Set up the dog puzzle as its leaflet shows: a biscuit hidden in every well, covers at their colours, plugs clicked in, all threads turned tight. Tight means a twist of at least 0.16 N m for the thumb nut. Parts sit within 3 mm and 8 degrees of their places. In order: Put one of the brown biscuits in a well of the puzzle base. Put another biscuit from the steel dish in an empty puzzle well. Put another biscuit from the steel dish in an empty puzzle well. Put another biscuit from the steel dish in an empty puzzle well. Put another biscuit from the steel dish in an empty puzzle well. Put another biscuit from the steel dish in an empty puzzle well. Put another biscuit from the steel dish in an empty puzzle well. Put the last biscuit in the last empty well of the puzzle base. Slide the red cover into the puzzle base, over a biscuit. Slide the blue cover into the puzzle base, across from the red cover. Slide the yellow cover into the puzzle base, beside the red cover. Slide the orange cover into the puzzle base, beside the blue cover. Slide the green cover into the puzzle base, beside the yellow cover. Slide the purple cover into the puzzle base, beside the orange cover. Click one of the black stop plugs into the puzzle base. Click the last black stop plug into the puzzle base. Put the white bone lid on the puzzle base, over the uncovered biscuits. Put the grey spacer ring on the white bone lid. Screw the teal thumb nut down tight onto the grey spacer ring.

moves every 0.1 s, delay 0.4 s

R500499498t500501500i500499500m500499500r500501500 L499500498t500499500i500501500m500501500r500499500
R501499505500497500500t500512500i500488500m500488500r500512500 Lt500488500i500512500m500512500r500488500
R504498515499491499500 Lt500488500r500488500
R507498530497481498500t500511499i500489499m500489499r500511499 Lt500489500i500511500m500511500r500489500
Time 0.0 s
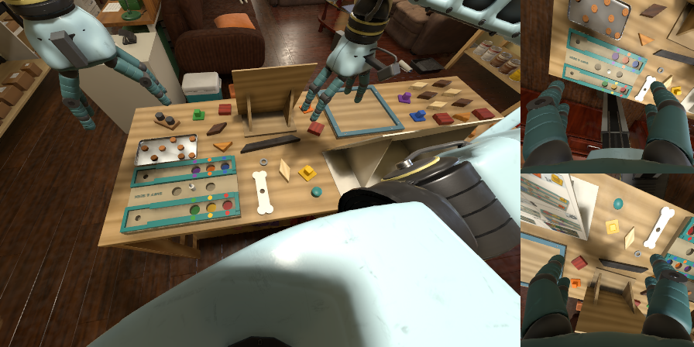C562 R544569334500600500412500453112t519434631i519566631m481566631r481434631e607527294 L439554312500600500588500547112t519566631i519434631m481434631r481566631e403511245

R511497545496471496500t500511499i500490499m500490499r500510499 L500499499t500489500i500511500m500511500r500489500
R513497554495461494500t500512500i500489500m500489500r500511500 Lt500489500i500511500m500511500r500489500
R513496558495455493500t500513500i500488500m500488500r500512500 Lt500489500i500511500m500511500r500489500
R512496557496452492500t500513500i500488500m500488500r500512500 Lt500489500i500511500m500511500r500489500
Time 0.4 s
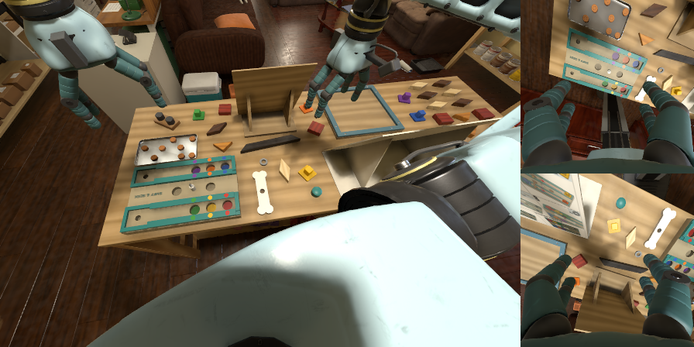C562 R545569338501600498416499445091t519447631i519554631m481554631r481446631e606524295 L438554312500600500588500547092t519554631i519445631m481445631r481555631e403511245

R511496555497451491500t500512500i500488500m500488500r500512500 Lt500489500i500511500m500511500r500489500
R511496553499451491500t500512500i500488500m500488500r500512500 Lt500489500i500511500m500511500r500489500
R512496552500451490500t500505500i500488500m500488500r500512500 Lt500488500i500511500m500511500r500489500
R513497553502451490500t500505500i500495500m500495500r500505500 Lt500495500i500511500m500511500r500489500
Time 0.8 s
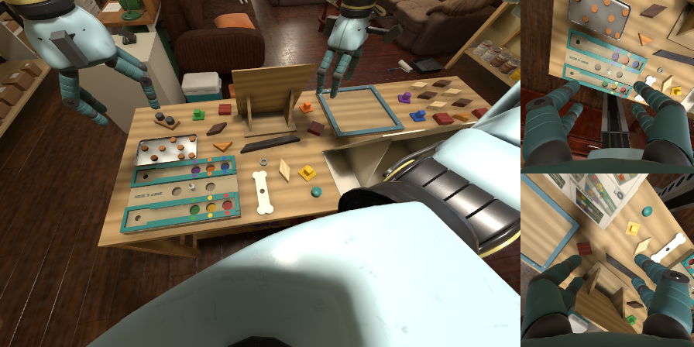C562 R550568357510599493451499413062t519462631i519541631m481541631r481459631e594514302 L439554312500600500588500547065t519540631i519458632m481458632r481542632e403511245

R513497555503451490500t500503500i500495500m500495500r500505500 Lt500495499i500506499m500506499r500494499
R513496555504454491500t500504499i500494499m500494499r500506499 Li500502499m500502499r500498499
R513496553504459492500t500511497i500481495m500481495r500519495 Lt500492499i500508498m500508498r500492498
R512496545505467494500t500505499i500493498m500493498r500507498 Lt500499500i500502500m500502500r500498500
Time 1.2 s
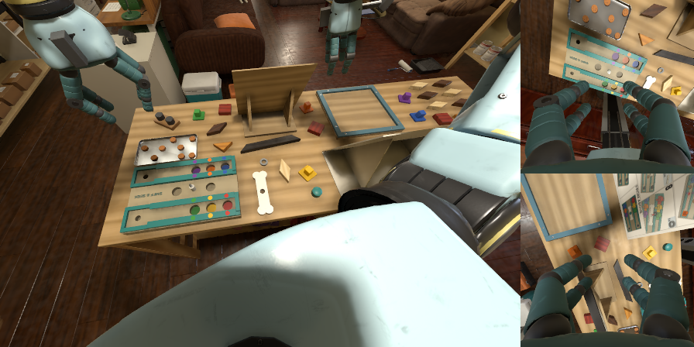C562 R554567375522598500505499400040t519472631i519529631m481529631r481471631e583512310 L439553312500600500588500547040t519527632i519471632m481471632r481529632e404511245

R510496536504476495500t500497501i500503501m500503501r500497501 Lt500494499i500511498m500511498r500489498
R506497523504485497500t500494502 Lt500503501i500499501m500499501r500501501
R503498511
R501498503
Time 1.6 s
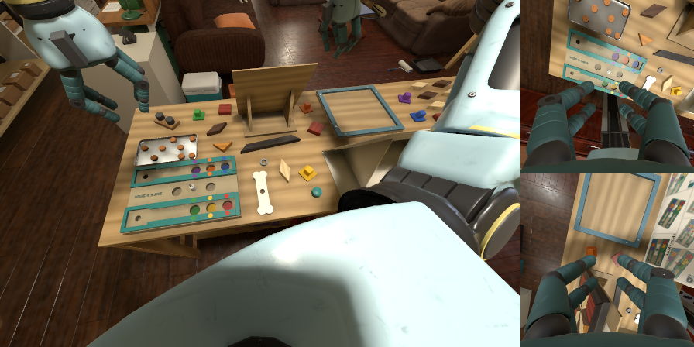C562 R559566394527595515551499414019t519481629i519516629m481516629r481484629e575513315 L439553312500600500588500547028t519521631i519477630m481477630r481523630e404511245

hold
hold
hold
hold
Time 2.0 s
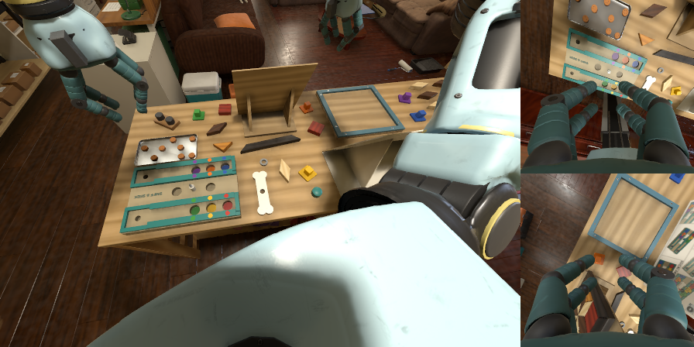C562 R560566400527594521561500421032t519476631i519524631m481524631r481476631e574515317 L439553312500600500588500547030t519524631i519477631m481477631r481523631e403511245

L499500498
R499498497 L499500497
L499499496
hold
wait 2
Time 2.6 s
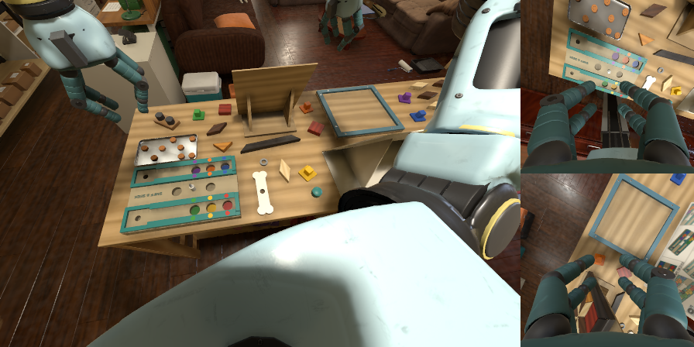C562 R560566400527594521562500421032t519476631i519524631m481524631r481476631e574515317 L439554312500600500588500547031t519524632i519476631m481476631r481524631e403511245

hold
B499497494
B498490480
R502499498 B495481463
B493474449
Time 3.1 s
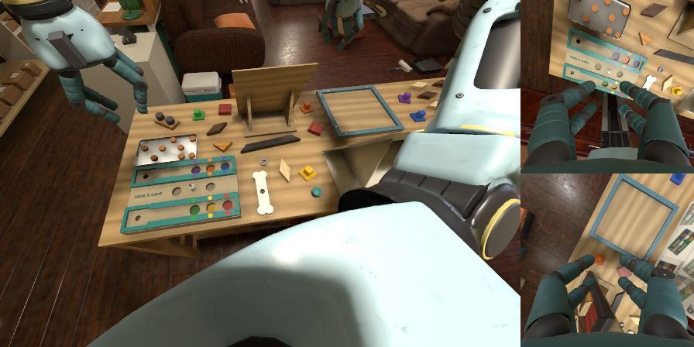C562 R560566400527594521562500421032t519476631i519524631m481524631r481476631e574514317 L439553311500600500588500547031t519524632i519476631m481476631r481524631e403511244

L508499501 B492469441
B492469440
B492473448
B494480461
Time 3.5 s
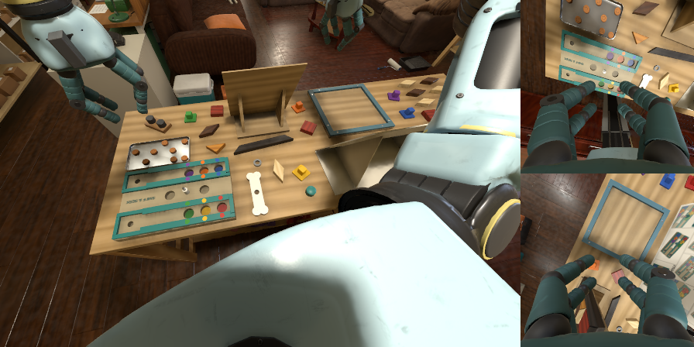C562 R561565400528594521562500421032t519476631i519524631m481524631r481476631e580514316 L439554311501600500588499547031t519524632i519476631m481476631r481524631e408511248

B497489479
hold
hold
hold
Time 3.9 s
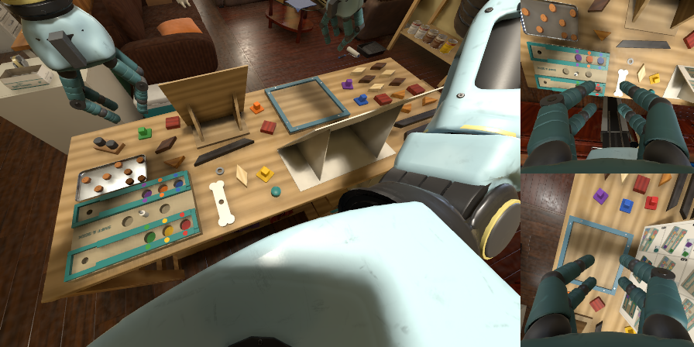C562 R560566400526594521562500421032t519476631i519524631m481524631r481476631e574514315 L438553311499600499588501547031t519524632i519476631m481476631r481524631e402511244

hold
hold
hold
hold
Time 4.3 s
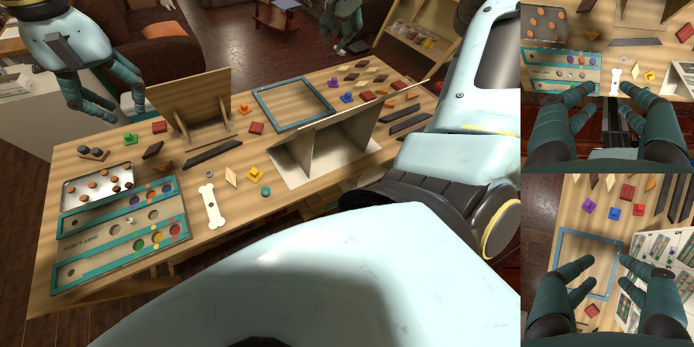C562 R559565400527594521562500421032t519476631i519524631m481524631r481476631e574514317 L438554311500600500588500547032t519524632i519476631m481476631r481524631e404511245

hold
hold
hold
hold
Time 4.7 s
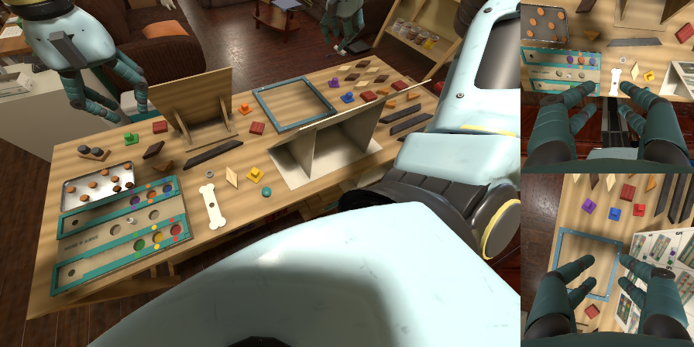C562 R560566400527594521562500421032t519476631i519524631m481524631r481476631e573514316 L439553311500600500588500547032t519524632i519476631m481476631r481524631e402511244

hold
L499501498
L491508499501499500500
L481517499502497501500
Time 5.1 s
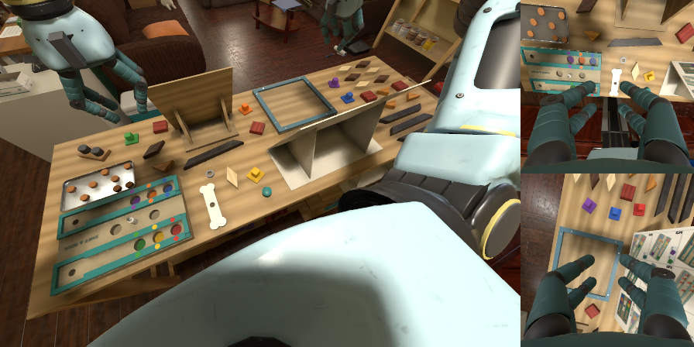C562 R560565400527594521562500421032t519476631i519524631m481524631r481476631e574514317 L439554311500600500588500547032t519524632i519476631m481476631r481524631e403511244

L468530501504495502500
L458541502506493503500
L449550502507491504500
L445553502508489505500
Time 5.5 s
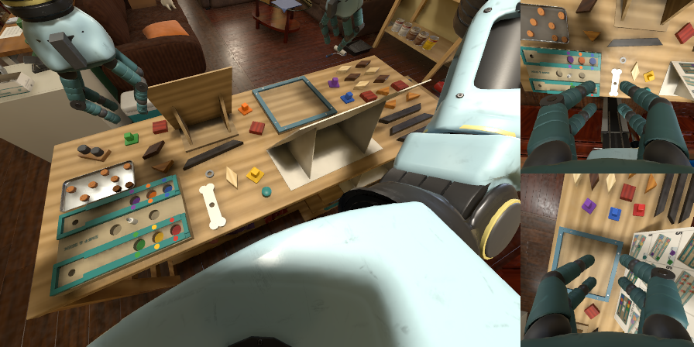C562 R560566400527594521562500421032t519476631i519524631m481524631r481476631e574514317 L437555312500600500588500548032t519524632i519476631m481476631r481524631e401512244

L443555501509487507500
L442556501509486508500e481520483
L442557501510486508500e484520485
L443557501509486508500
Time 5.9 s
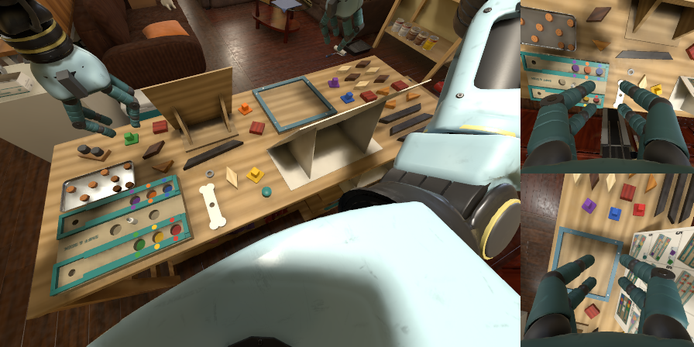C562 R560565400527594521562500421032t519476631i519524631m481524631r481476631e574514317 L423569313496600506583500555032t519524632i519476631m481476631r481524631e393519238

L443557502509486509500
L443557502509486509500
L443557502508486510500
L445556502508487509500
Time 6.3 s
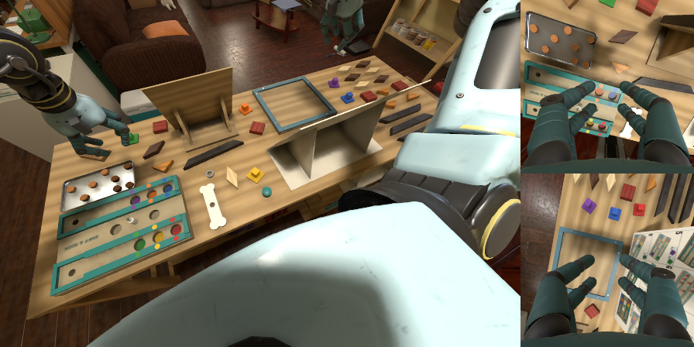C562 R560565400527594521562500421032t519476631i519524631m481524631r481476631e574514317 L404588314487598515574500568032t519524632i519476631m481476631r481524631e387526233

L450552502506489508500
L458547501505492507500
L470538501504494506500
L481530500503496504500e503512509
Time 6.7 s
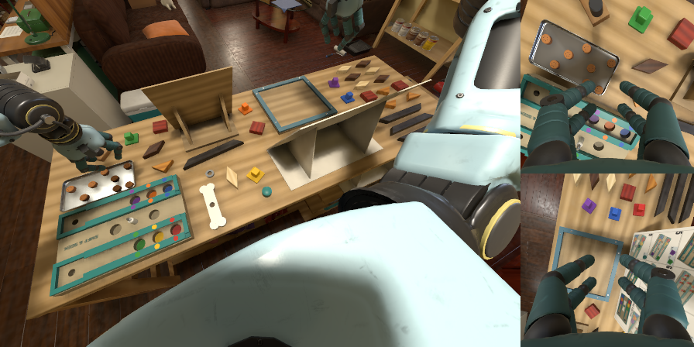C562 R560565400527594521562500421032t519476631i519524631m481524631r481476631e574514317 L385607316474595520562500579032t519524632i519476631m481476631r481524631e385534232

L490518500
hold
hold
hold
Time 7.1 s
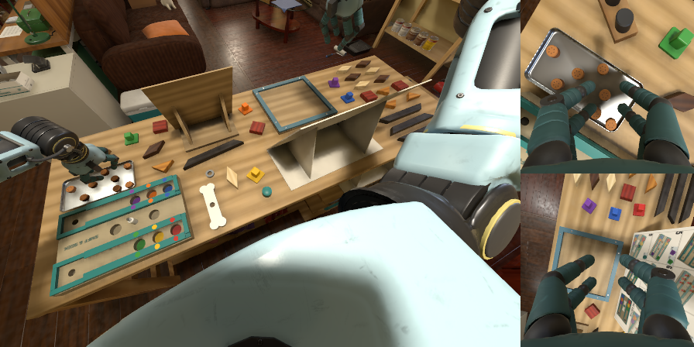C562 R560565400527594521562500421032t519476631i519524631m481524631r481476631e574514316 L371624316465591521553500585032t519524632i519476631m481476631r481524631e385541234

hold
hold
hold
hold
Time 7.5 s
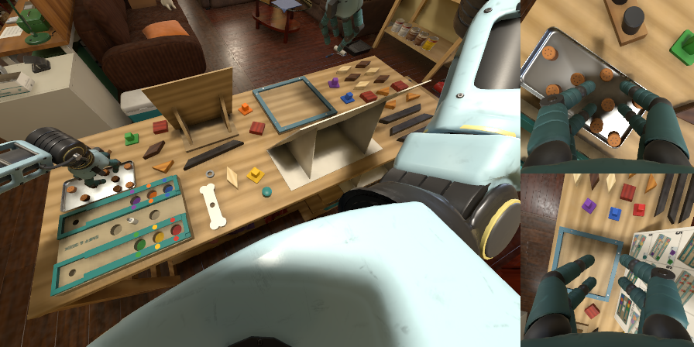C562 R560566400527594521562500421032t519476631i519524631m481524631r481476631e574514317 L369626316464591522553500585032t519524632i519476631m481476631r481524631e385542235

hold
L501499499
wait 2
L501504500
L501508500501499501500
L501512500
L501513499e501513504
L500513499e500515501
L500511499
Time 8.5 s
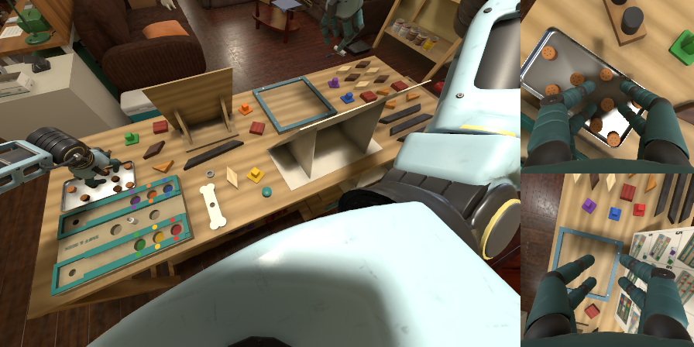C562 R560566400527594521562500421032t519476631i519524631m481524631r481476631e574514317 L370627317464591522553500585032t519524632i519476631m481476631r481524631e386542236

L500507499
hold
hold
Lr500501500
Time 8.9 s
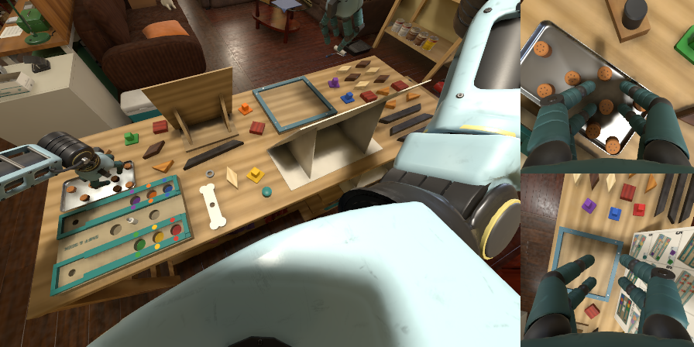C562 R560565400527594521562500421032t519476631i519524631m481524631r481476631e574514316 L370631317463590522552500586032t519524632i519476631m481476631r481524631e386546236

hold
hold
hold
Lt500488500i500512500m500512500r500489500
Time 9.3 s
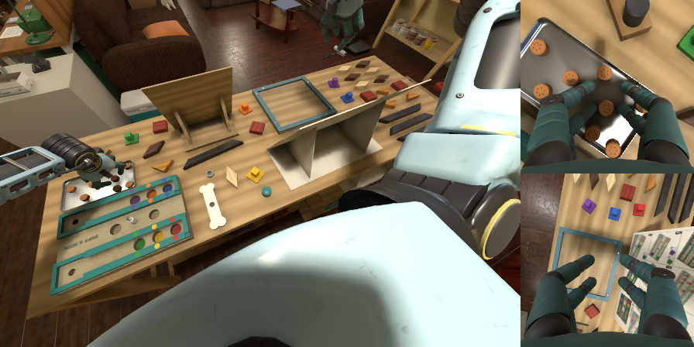C562 R560565400527594521562500421032t519476631i519524631m481524631r481476631e574514317 L369631317463590522552500585032t519524632i519476631m481476631r481523631e385546237

L500502498
Lt500498499i500503499m500505499r500497499
L499502499t500496498i500506498m500508498r500494498
Lt500494497i500509496m500513496r500489496
Lt500492497i500512495m500515495r500486495
Lt500495498
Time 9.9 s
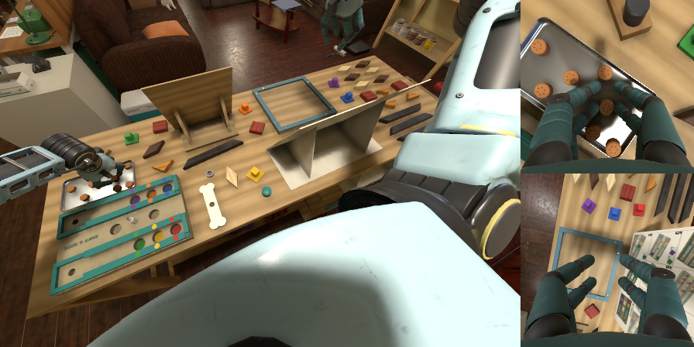C562 R560565400527594521562500421032t519476631i519524631m481524631r481476631e574514317 L369631317463590522552500585013t519515631i519485631m481481632r481518631e385546237

L500500499i500504498
L502491499
L507479498500501499500
L524468494500502499500t500502501i500498501m500510497r500491497
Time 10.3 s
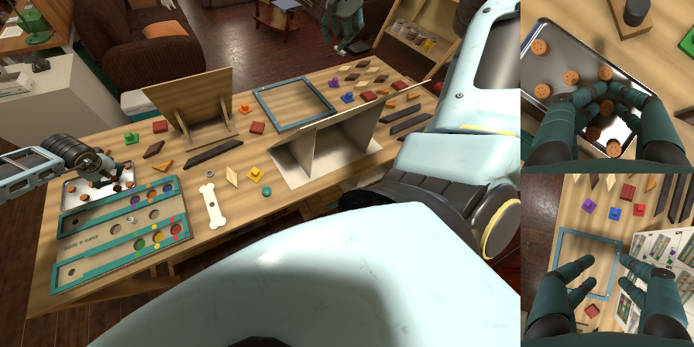C562 R560565400527594521562500421032t519476631i519524631m481524631r481476631e574514317 L369631317463590522552500585000t519509628i519494627m481482631r481517631e385546237

L543463488500503500500t500504502i500494503m500505499r500496499
L561465484500505500500t500503501i500496502m500507498r500494498
L572471482500506500500t500498499i500502499m500512496r500489496
L578482482499506499500t500496498i500506497m500514495r500487495
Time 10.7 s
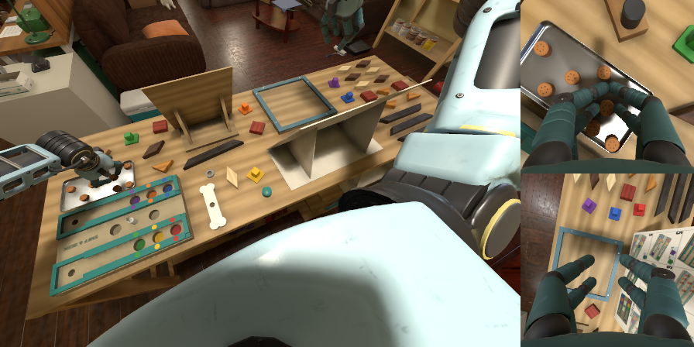C562 R560565400527594521562500421032t519476631i519524631m481524631r481476631e574514316 L372626316464591523553500585000t519509628i519494627m481482631r481517631e385543234

L579492481499506499500
L573501482499505499500i500503499e512495522
L565507484499504499500
L549512487499503499500
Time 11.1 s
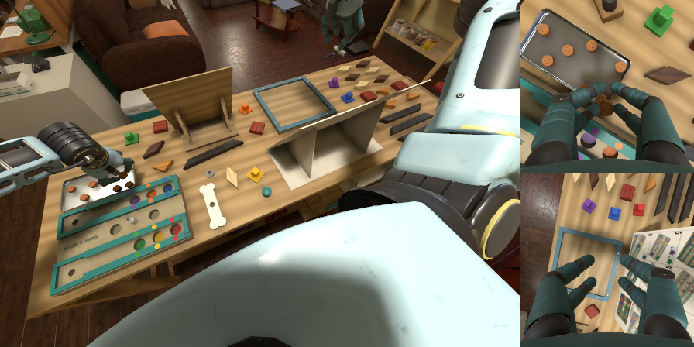C562 R560565400527594521562500421032t519476631i519524631m481524631r481476631e574514317 L394616312465590525558499582000t519509628i519493628m481482631r481517631e384537233

L533514491t500504502i500494503m500505499r500496499
L517511494
Lt500502501i500496501m500507498r500494498
Lt500497499i500504498m500513496r500488496
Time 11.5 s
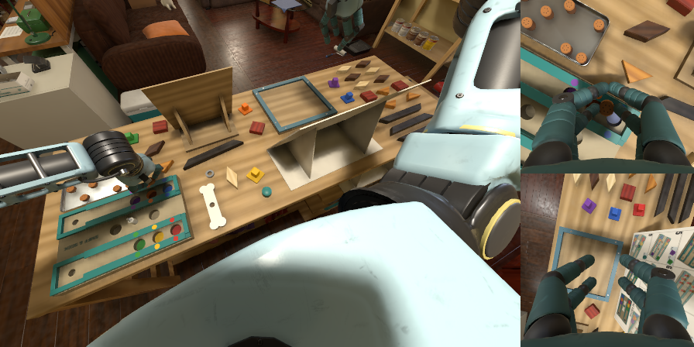C562 R560565400527594521562500421032t519476631i519524631m481524631r481476631e574514317 L416618307467591526562500579000t519509628i519495627m481482631r481517631e388537240

Lt500495498i500507497m500514495r500487495
hold
L500499499
Li500502499
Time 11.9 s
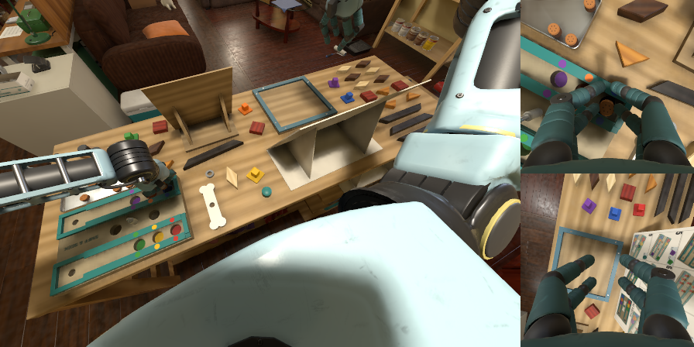C562 R560565400527594521562500421032t519476631i519524631m481524631r481476631e574514317 L421621306468591526562500578004t519511630i519491629m481482631r481517631e389538242

Lt500505502i500494502m500505498r500496499
hold
Lt500502500i500496501m500507497r500494498
Lt500497499i500504499m500512496r500488496
Lt500495498i500507497m500514495r500486495
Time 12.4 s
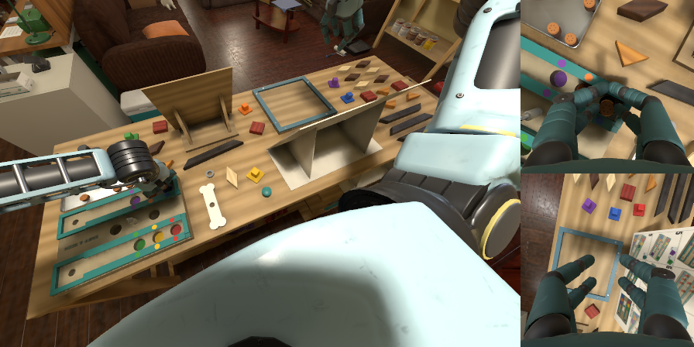C562 R560565400527594521562500421032t519476631i519524631m481524631r481476631e574514317 L421621306468591526562500578000t519509629i519494628m481482631r481517631e389538242

Lr500487495
hold
Li500502499
Lt500503501i500496502m500507498r500493498
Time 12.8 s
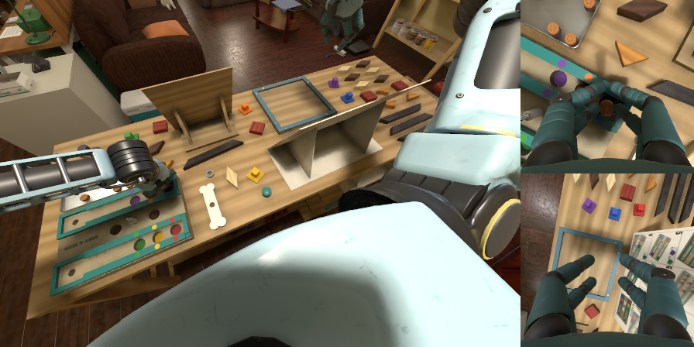C562 R560565400527594521562500421032t519476631i519524631m481524631r481476631e574514317 L421620306468591526562500578000t519509629i519493628m481482631r481517631e389538242

Lt500504502i500494503m500505499r500496499
Lt500503501i500496502m500507498r500494498
Lt500498499i500503499m500512496r500488496
L500503498i500504498r500489496
L500509499501501501500t500503500i500497500m500505498r500496498
L501513499t500512502i500486503m500497500r500504500
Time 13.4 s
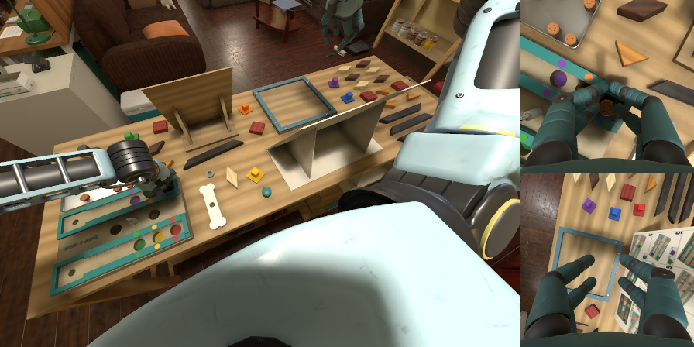C562 R560565400527594521562500421032t519476631i519524631m481524631r481476631e574514317 L421620306468591526562500578004t519511630i519491629m481482631r481517631e389538242

L501512499t500514502i500483503m500494500r500507500
L500508498m500494500
Lr500505501
Lr500507501
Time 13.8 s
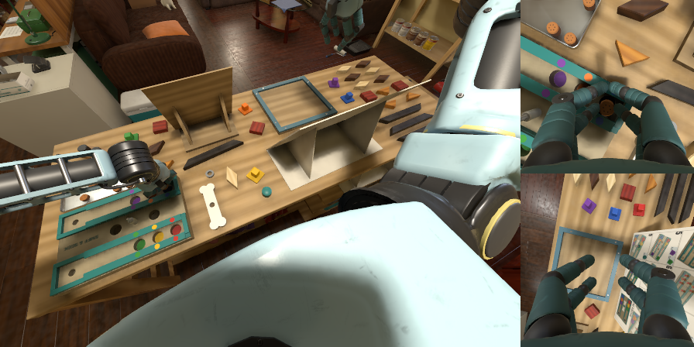C562 R560565400527594521562500421032t519476631i519524631m481524631r481476631e574514317 L421622306467591527563500578005t519512629i519491628m481482631r481518631e390539243

Lm500499500
L500497499r500508501
L500488499r500509502
L492478500r500509502
